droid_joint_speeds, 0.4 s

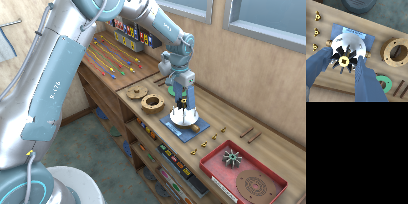R joints -14 40 93 0 47 14, 608 143 130, -1 0 -100, 1 100 0, 58. Torso joints 234. Base. Camera 162 -356 676, 41 65 -64, 80 -59 -8

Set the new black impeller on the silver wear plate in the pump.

[0.00, 0.06, 0.02, 0.00, -0.08, 0.00, 0.37, 0.000, 0.000, 0.000, 0.000]
